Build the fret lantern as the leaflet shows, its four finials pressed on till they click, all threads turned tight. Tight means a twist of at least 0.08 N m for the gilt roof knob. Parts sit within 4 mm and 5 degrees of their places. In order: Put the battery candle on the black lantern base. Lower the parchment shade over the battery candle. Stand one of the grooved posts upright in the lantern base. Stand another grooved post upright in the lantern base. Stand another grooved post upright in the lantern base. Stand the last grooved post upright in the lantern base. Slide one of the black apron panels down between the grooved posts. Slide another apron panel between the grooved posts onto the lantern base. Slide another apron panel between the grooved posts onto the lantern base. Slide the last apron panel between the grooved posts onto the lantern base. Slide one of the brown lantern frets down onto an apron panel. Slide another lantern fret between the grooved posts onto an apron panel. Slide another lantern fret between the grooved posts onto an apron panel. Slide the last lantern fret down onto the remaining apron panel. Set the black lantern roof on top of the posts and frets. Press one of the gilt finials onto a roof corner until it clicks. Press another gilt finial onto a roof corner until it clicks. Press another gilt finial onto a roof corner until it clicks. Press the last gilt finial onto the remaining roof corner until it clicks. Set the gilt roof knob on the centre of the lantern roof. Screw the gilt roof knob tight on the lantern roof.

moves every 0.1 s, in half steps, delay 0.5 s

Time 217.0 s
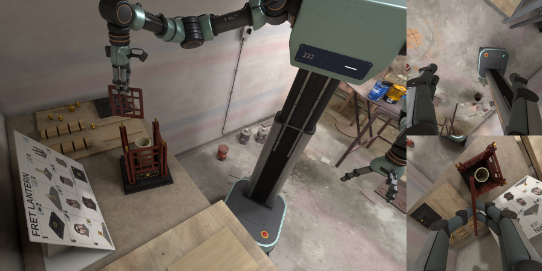C542 R446610418499600495497495400001t500491645i512509647m488509646e495579477 L665656369500600500410500544126t500575645i512426647m488426647e717615426

R530514513504460500500
R518520511502470499500
R508514507
R502504503
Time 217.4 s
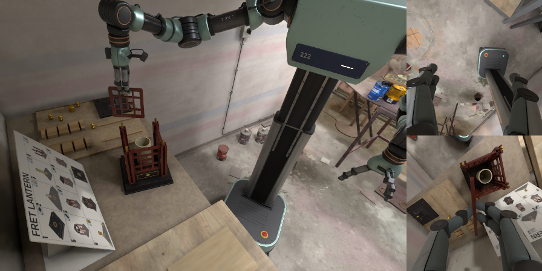C542 R447612420500600497512497401001t500491645i512509647m488509646e495579478 L663656369500600500410500544126t500575645i512426647m488426647e717615426

R503498501500500500500
hold
hold
hold
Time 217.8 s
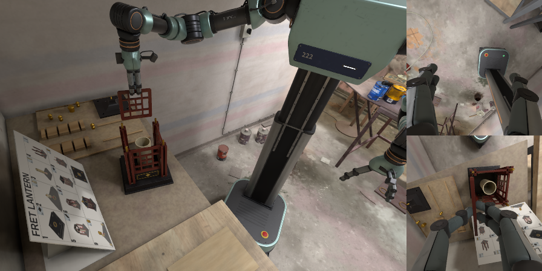C542 R453615422500600499538499407001t500491645i512509647m488509646e496578484 L664656369500600500410500544126t500575645i512426647m488426647e718615426

hold
hold
hold
R507506500496502498500
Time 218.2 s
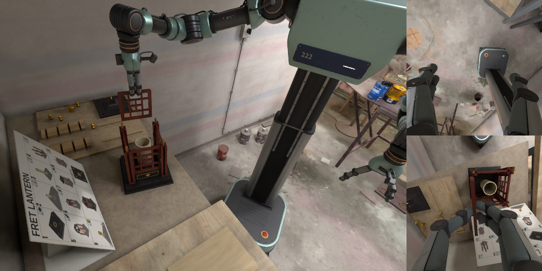C542 R453615422500600500538499407001t500491645i512509647m488509646e496578485 L664656369500600500410500544126t500575645i512426647m488426647e717615426

R512514500495502496500
R510520501496502498500
R505522501
R504514502
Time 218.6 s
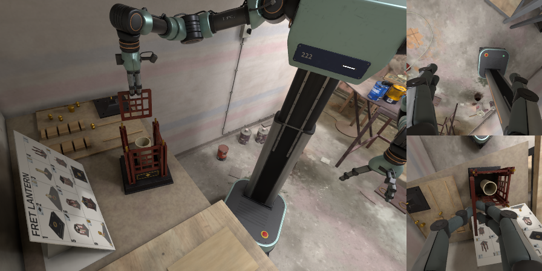C542 R452615422500600499538499407001t500491645i512509647m488509646e496578485 L664656369500600500410500544126t500575645i512426647m488426647e718615426

hold
R503498501
hold
hold
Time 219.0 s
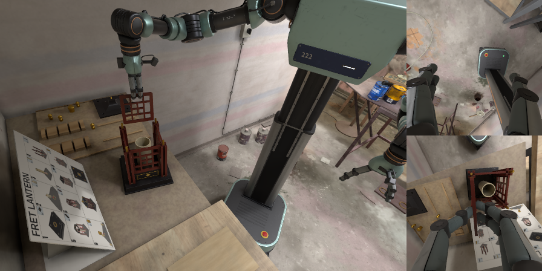C542 R454619422502600497536496407001t500491645i512509647m488509646e496578487 L664656369500600500410500544126t500575645i512426647m488426647e718615426

hold
hold
R502496503
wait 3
R504500502
R504504502
